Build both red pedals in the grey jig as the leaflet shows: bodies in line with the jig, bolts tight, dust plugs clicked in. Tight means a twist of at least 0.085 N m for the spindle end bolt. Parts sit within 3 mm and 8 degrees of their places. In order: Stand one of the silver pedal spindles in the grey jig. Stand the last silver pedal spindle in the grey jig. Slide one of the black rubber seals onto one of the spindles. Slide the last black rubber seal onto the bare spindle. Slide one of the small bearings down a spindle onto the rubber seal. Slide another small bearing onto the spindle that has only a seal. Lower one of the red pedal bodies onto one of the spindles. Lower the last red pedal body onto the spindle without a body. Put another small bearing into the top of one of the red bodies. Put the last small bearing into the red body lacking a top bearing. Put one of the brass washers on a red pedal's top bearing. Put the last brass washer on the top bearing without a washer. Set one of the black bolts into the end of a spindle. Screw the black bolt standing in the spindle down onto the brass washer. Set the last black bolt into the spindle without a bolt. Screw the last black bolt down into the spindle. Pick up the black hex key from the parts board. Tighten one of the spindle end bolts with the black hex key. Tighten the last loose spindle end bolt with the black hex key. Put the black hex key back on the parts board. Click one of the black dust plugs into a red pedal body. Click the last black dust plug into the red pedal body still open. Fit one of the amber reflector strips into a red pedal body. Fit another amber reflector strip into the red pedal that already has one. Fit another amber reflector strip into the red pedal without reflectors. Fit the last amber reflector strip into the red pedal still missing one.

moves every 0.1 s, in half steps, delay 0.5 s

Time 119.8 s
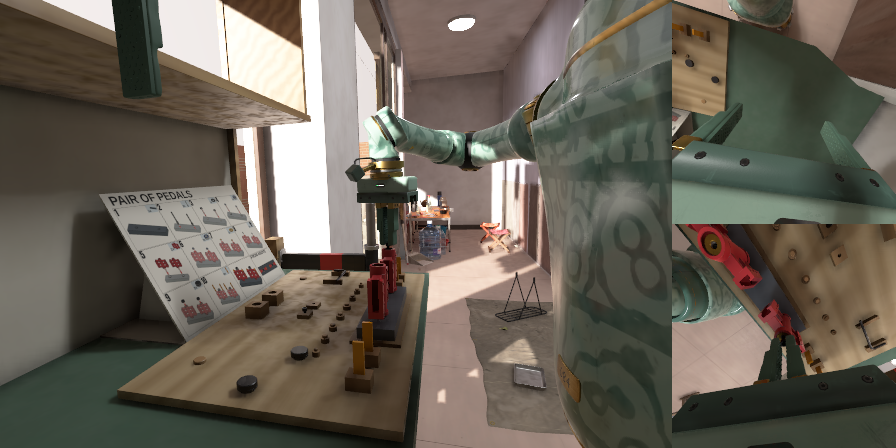C508 R526538426502600501420501560008e582492468 L467489290499600500475500403110e503455229

hold
R501502498
R500506500
R500504500
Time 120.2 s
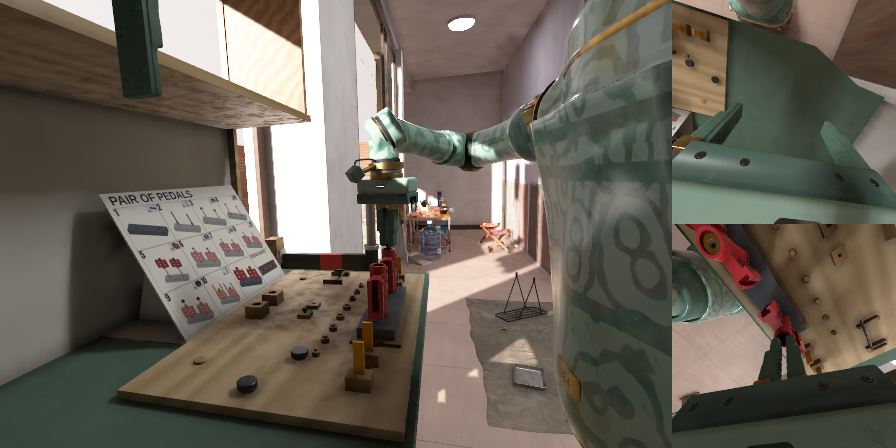C508 R526539426502600501420501560008e582492468 L467489290499600500475500403110e503455229

hold
hold
hold
hold
R501498498500502500508
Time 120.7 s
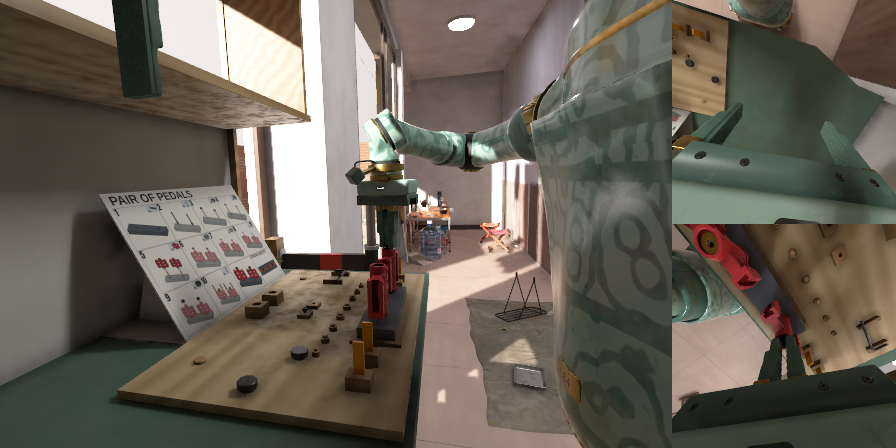C508 R526540426502600501420501560008e582492468 L467489290499600500475500403110e503455229

hold
R502498501500500500500
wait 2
R501500498
hold
